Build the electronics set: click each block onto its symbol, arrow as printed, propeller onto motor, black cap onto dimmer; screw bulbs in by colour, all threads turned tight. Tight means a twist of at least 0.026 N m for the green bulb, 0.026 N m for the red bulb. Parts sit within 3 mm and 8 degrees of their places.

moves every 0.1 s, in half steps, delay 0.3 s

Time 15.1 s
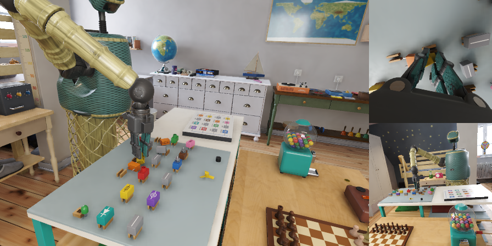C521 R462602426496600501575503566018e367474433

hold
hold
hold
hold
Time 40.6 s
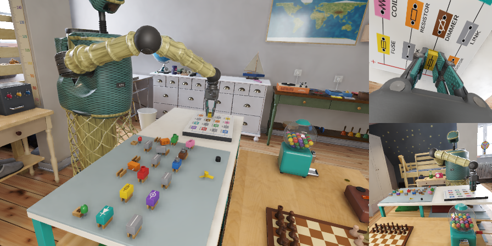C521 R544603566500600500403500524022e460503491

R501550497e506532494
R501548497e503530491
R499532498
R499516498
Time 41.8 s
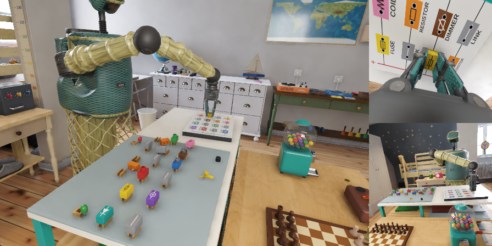C521 R544604566501600501403501524022e460503490

hold
hold
hold
R500496500500502500516
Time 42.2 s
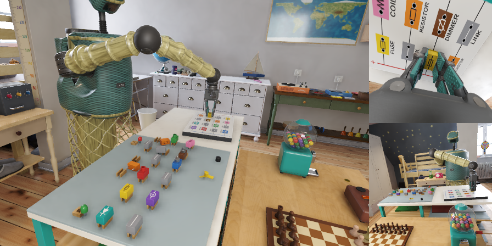C521 R544604566501600501403501524022e460502490

hold
hold
R501500502500500500500
hold
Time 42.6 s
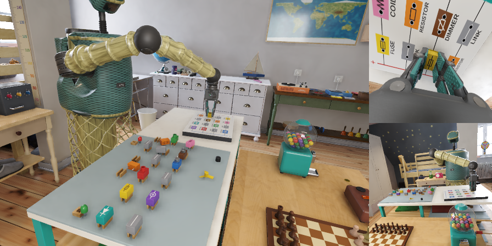C521 R544604566501600501403500525027e460502491

hold
R497500499
hold
hold
R500484500e497496497
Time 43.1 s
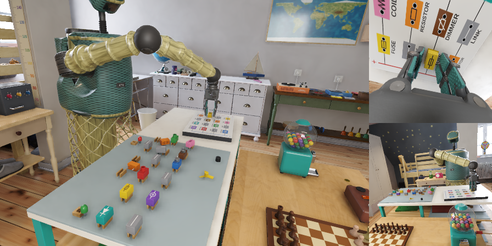C521 R544603566501600501403500525038e460502491

R499466496e491486492
R492448473500502500500e480472477
R484442449500504500500e466464458
R476454424500506500500e457468442
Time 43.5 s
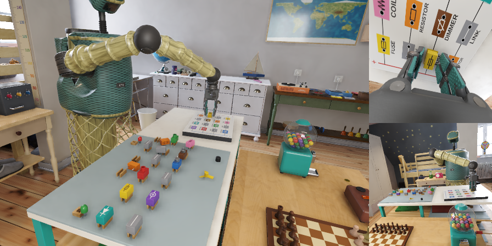C521 R544602566501600501403500525038e460502490

R470478407500508500506e451480432
R468494399500508500500e448488428
R467498397501510502500e449492432
R467498397499510503500e448492437
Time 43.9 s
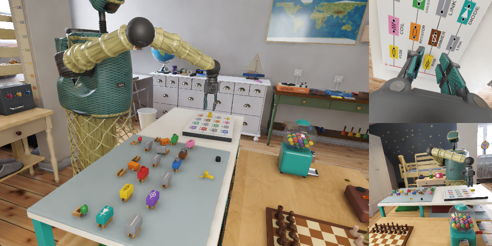C521 R541591556501600501404501528038e453495482

R469500395498510501500e445494438
R467500397498510501500e443496438
R467500397501512502500e441498441
R467500397501510502500e443498447
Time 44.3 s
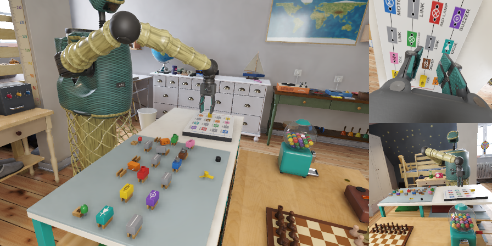C521 R534590534501600501406501534044e441493467

R470500398498510501500e442500449
R470498398498510501500e443500451
R467498397498510501500e441500454
R467500397498510501500e440502456
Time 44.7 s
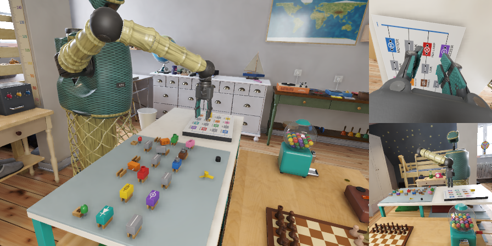C521 R527591511501600501409500542044e428492454

R468500399500510500500e441504460
R470500398500510500500e444506463
R471500400498510501500e447506466
R472504412499510503500e456508472
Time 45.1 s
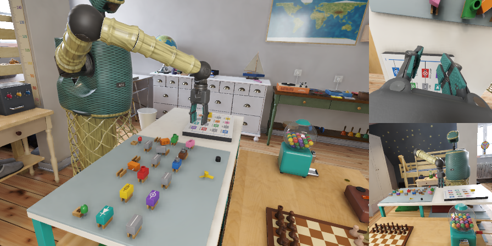C521 R520590488501600500413501549044e415493443

R477506428501510502500e464508478
R484508450500508500500e474506485
R491508471498504501500e487504492
R496506489
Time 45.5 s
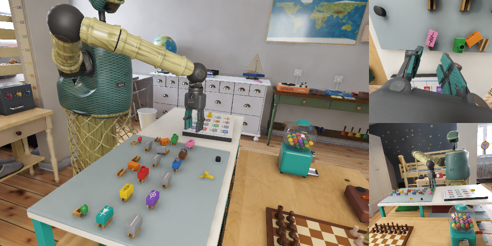C521 R513591467500600500417500555044e403494436

hold
hold
hold
hold
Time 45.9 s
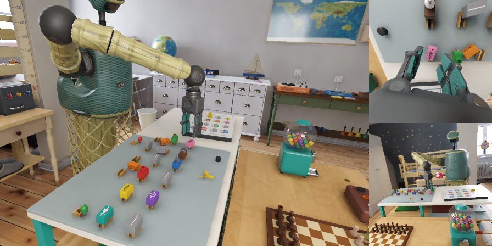C521 R511593460500600500419500558044e400495433

hold
R501498504
hold
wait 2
R500518500
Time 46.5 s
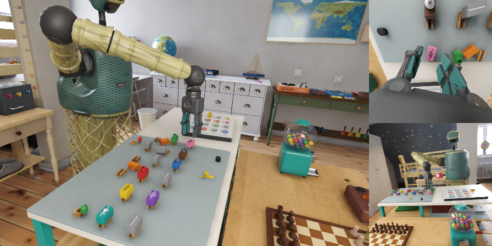C521 R511592460500600500419500558044e400495434

R500536500
R500546500
R500544500e506528494
R498532501e502524493
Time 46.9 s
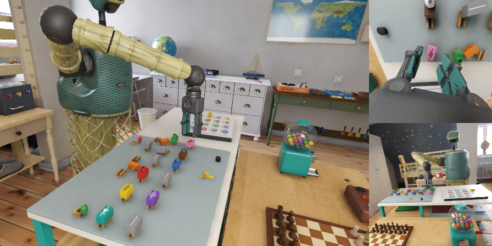C521 R511595460500600500419500558044e401497434

R497520499e501510497
hold
R501502502
R501500502500498500460
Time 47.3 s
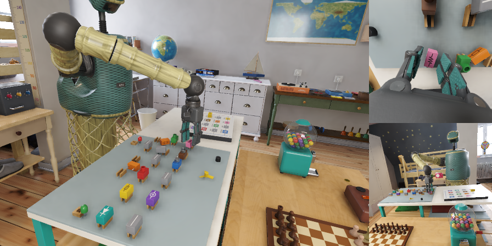C521 R511603460500600500419500558044e402501433

R500500500500500500460
R500500500500500500460
R500500500500500500470
hold
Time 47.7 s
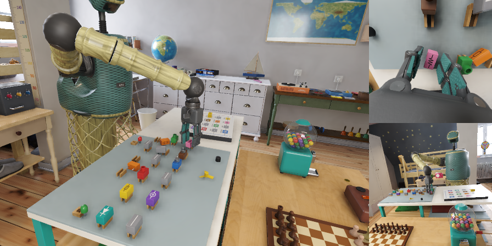C521 R510604460500600500418500557039e402501433

hold
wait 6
R500484500
R501468504
R516450524500498500500
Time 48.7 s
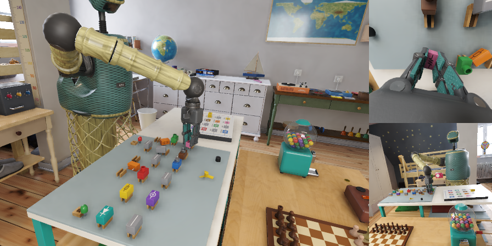C521 R510604460500600500418500558022e402501433

R532446549500496500500e528478523
R548462571500494500500e548488531
R556482585500492500500e565496538
R561494588500490500500e571500545
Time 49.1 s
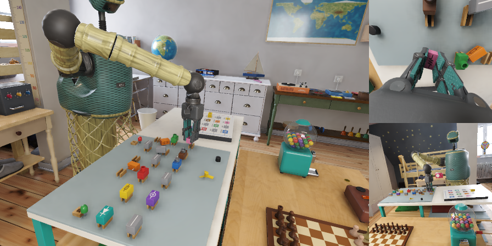C521 R512598462500600500418500557022e403497434

R559498588500488500500e571504547
R559500588499488498500e570506549
R560500590499488498500e569506552
R561500592500488500500e570512555
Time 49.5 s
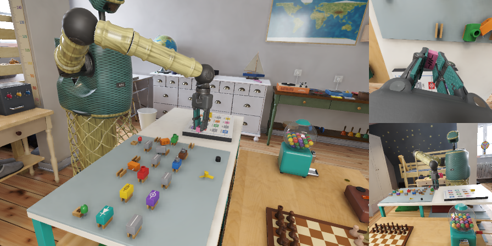C521 R523592478500600500415500552022e415495442

R560500590500488500500e567512559
R560500590501490497500e565512561
R559500588501490497500e562512562
R559498588499488498500e561512567
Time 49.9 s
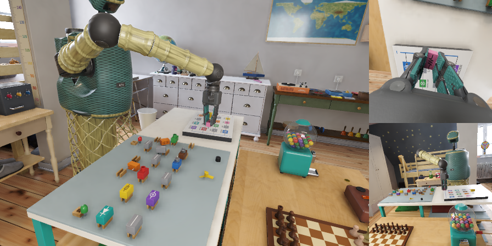C521 R536592498500600500410500544022e431497454

R559500588499488498500e560516569
R559502588499490498500e558522572
R557502587500490500500e552524572
R551502574500490500500e546522567
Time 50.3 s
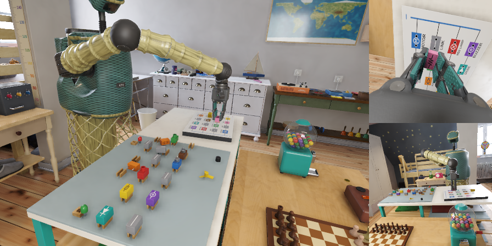C521 R551592520500600500407500536022e449501472

R541506563499490498500e537518557
R528508543499492498500e523516539
R516508524499494498500
R507504510
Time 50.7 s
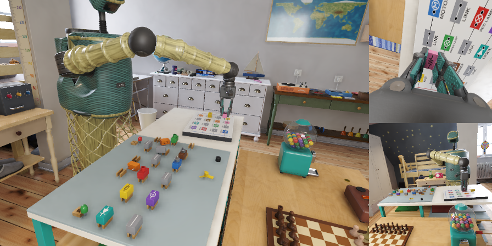C521 R562593535499600500404500529022e458505484

R501502502
hold
hold
hold
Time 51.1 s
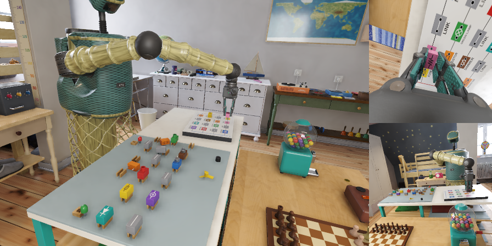C521 R567594542501600500403501525022e461508490

hold
hold
R499500498
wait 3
R500508500502500499500
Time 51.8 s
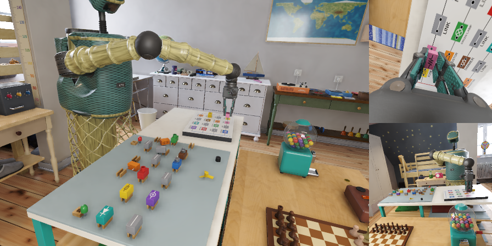C521 R566594541501600500403501525022e461508490

R502518499
R502526499503500501500
R501526502
R501524502
R500522500
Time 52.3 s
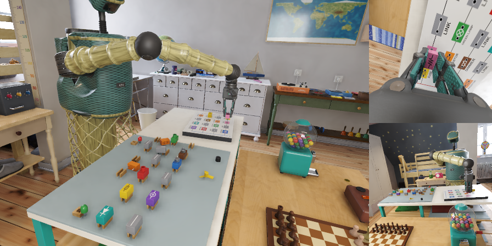C521 R567596541501600500403501525022e461509489

R500528500
R500536500e504522499
R500538500e504524499
R499548498e502530493
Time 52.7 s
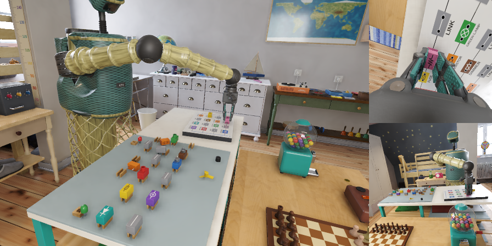C521 R567603541500600501403500525022e463513490

R499550498
R499548498
R499532498
R500516500
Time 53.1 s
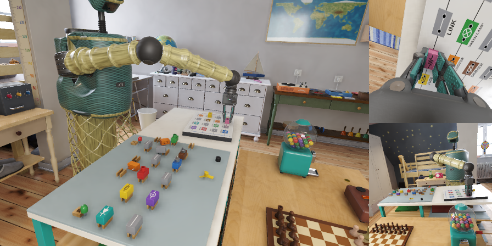C521 R567604542500600501403500525022e463514490

R500512500
hold
hold
R500502500
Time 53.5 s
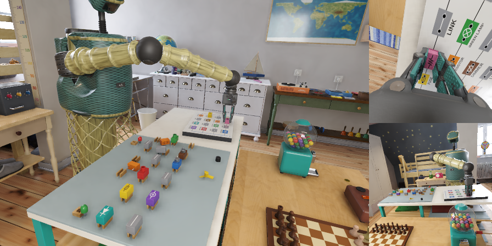C521 R567604542501600501403500525022e463513490

R500494500
hold
hold
hold
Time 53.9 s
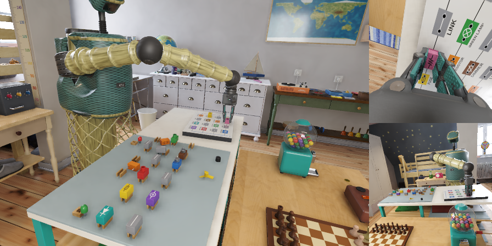C521 R567604542500600501403500525022e463513490

R500496500500500500516
hold
hold
hold
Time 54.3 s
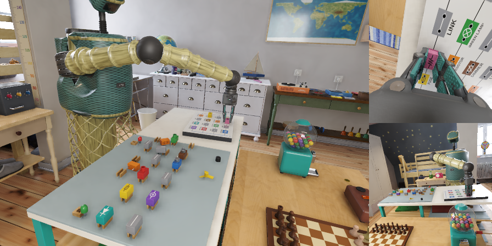C521 R567603542500600501403500525023e463513490

hold
hold
hold
hold
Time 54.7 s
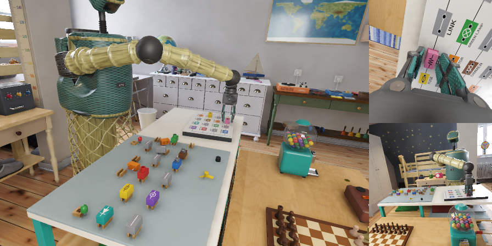C521 R567603541500600501403500525038e463512490

R498482501
R495462497e494482494
R480444477500504500500e476466470
R459442450500512500506e460454446
R440458431500520500500e446452429
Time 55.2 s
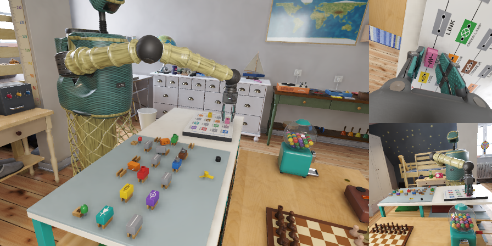C521 R567601542500600501403500525038e462512490

R428480420500526500500e437456421
R425496415501532502500e435464422
R426500412501536502500e432470425
R424500413501538502500e431472429
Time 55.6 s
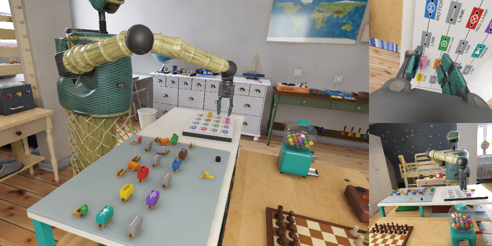C521 R557591530501600501406501535044e454503480

R424500413501538502500e428472433
R424500413501536502500e426474438
R425500415501536502500e425476442
R425500415499538503500e424478446
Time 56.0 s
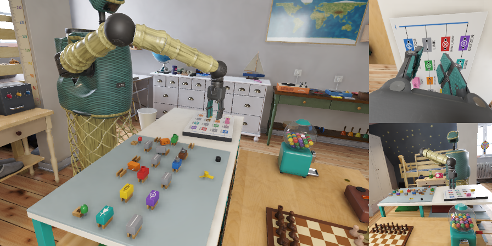C521 R539590509501600501421500562044e435494459

R427498414498538501500e423478449
R425502415501536502500e422482451
R425500415501536502500e419480456
R425500415501536502500e420486458
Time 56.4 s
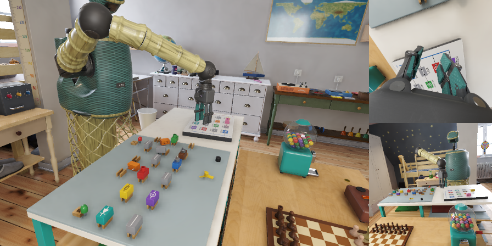C521 R522590491501600500442501581044e418489447

R427498416500536500500e418488461
R427498416500536500500e418490465
R427500416499536503500e419492469
R425500415499536503500e419494471
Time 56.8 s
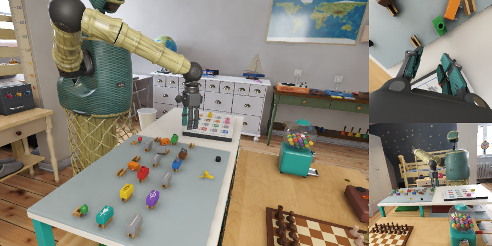C521 R506590472501600501466500594044e400485438

R427500416501536502500e418496473
R435502426501534502500e428500479
R445506438501530502500e440502483
R463508457498522501500e461500489
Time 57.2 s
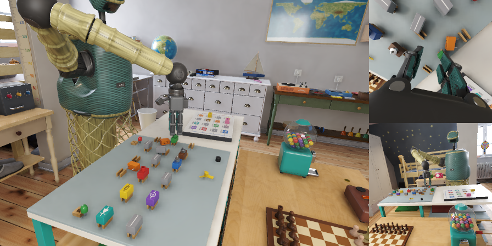C521 R490590454501600500493500600044e381484431

R478510476498514501500
hold
R499502498
hold
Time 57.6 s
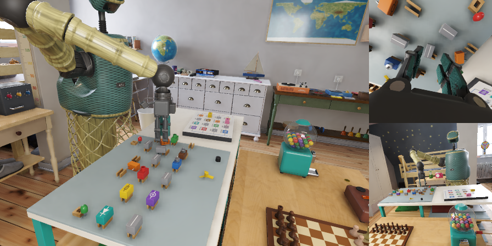C521 R481592444501600500509500600044e372484429

hold
hold
R501500504
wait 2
R500498500
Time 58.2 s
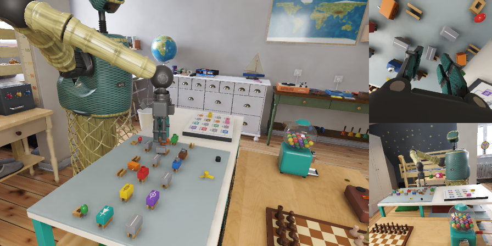C521 R480592443500600500511500599044e371484428

hold
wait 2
R500518500499500496500
R497536499499500492500
R497546499499500492500
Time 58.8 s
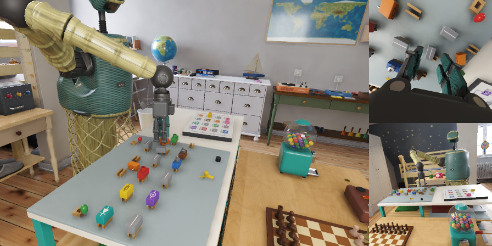C521 R480592443500600500511500599044e372484428

R497542499e499522492
R500530500e502520493
R500518500
R500508500
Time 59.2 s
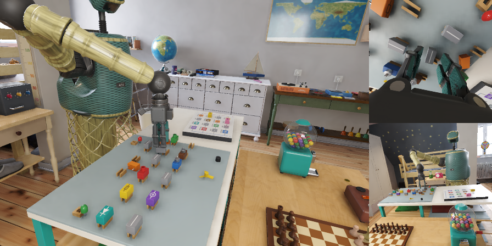C521 R480599443505600500511500599044e371487427

hold
hold
R498500501499500498460
R498500501499500498460
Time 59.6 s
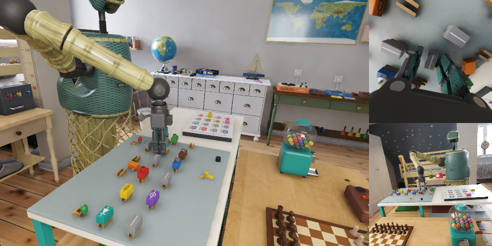C521 R480604443505600499511500599044e372490426

R501498502500500500460
R503498503500500500474
hold
R498500501
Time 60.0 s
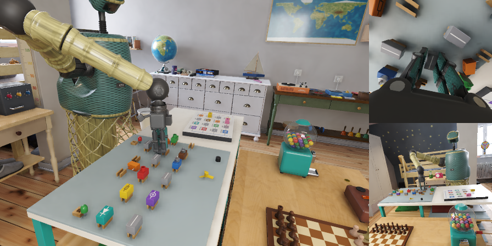C521 R480604443506600499511500599022e371489426

hold
hold
hold
R500482500
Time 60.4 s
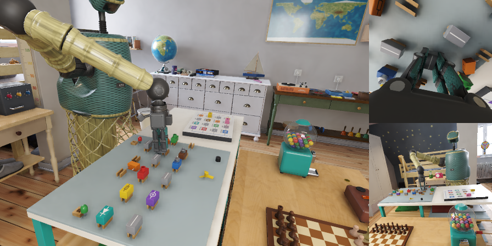C521 R480604443506600499511500599022e371489426

R503464503
R516442516501496502500
R531432532501490502500e517476514
R552446551499480503500e541482516
R564470564499472503500e565490521
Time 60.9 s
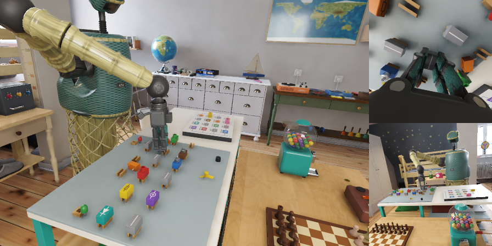C521 R480600443506600499511500599022e370488427

R573490571501468502500e579500523
R575496573500464500500e581506525
R574498573500464500500e580508527
R574500573500464500500e581512529
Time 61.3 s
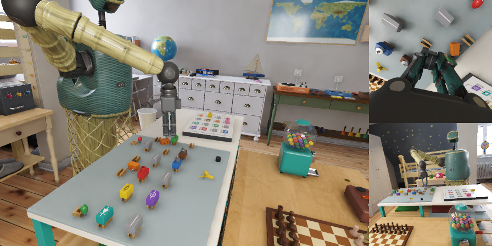C521 R492589455504600500494500600022e384484432

R574500573500464500500e579512532
R574500573500462500500e580516533
R574500573500462500500e579516538
R574500573500464500500e580522540
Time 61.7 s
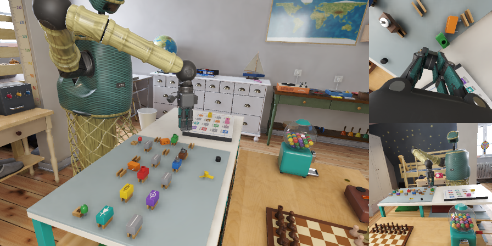C521 R506589469503600501470500595022e397485437

R574500573498464501500e577522543
R573500571498464501500e576522547
R574498573500464500500e575522550
R571500572500464500500e571524551
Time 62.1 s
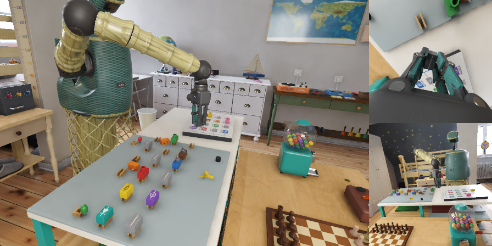C521 R522589484502600502445499583022e415489445

R573500571497464499500e571524557
R574502573497464499500e570528562
R571502572498464501500e566528563
R568506569498464501500e564532564
